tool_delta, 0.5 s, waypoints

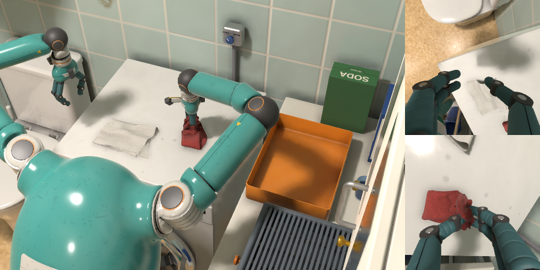R -73 1257 1285, -2 95 32, -12 -32 94, 0, tips 0 -16 144, 12 -1 146, -12 -1 145. L -471 1176 1312, 0 100 1, 70 -1 72, 43, tips 0 30 146, 12 -30 146, -12 -29 147. Base. Camera 2181, -2 72 69, 100 3 0

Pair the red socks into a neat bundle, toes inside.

R505448504477500505500t500526486i500479486m500481488 L500500500500500500500t500500500i500500500m500500500 B500500500
